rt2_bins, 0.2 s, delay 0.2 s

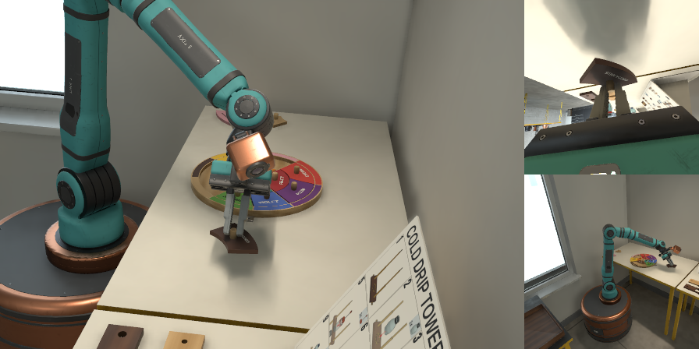R 666 -269 88, 23 -62 -75, 93 36 -2, 13. Base. Camera 1132 -1115 687, -39 80 -45, 88 46 6

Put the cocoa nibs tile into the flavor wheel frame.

0 117 143 128 126 129 158 255 128 128 128
